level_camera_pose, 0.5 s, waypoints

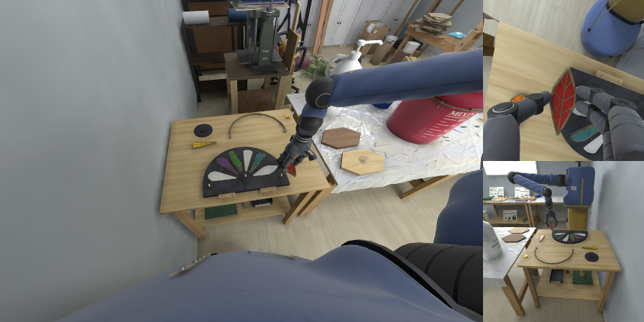R 227 625 430, -2 100 -1, -90 -2 -44, 44, tips 0 -33 176, 15 33 178, -15 33 178. Base. Head -4 54. Camera 723, 0 81 59, 100 0 0
R557656358498600499410498456044t500500500i500500500m500500500 B500500500 E500500

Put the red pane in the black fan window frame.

R544656362499600499482498402029t500522493i500483495m500482495
